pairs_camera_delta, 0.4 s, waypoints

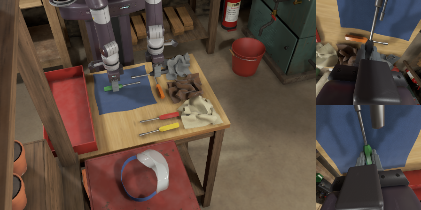R -197 -85 1508, 2 67 74, 25 71 -65, 22. L -6 -148 1476, 3 68 73, -24 -71 66, 22. Base. Camera 1874, -3 -68 -74

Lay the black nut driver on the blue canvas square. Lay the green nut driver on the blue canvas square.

R: position x=+0 y=+5 z=+5 rotation rx=-0.1 ry=+0.1 rz=+0.0 grip=-5 | L: position x=-1 y=-2 z=+3 grip=-4 | base forward=+0 left=+0 turn_left=+0.0
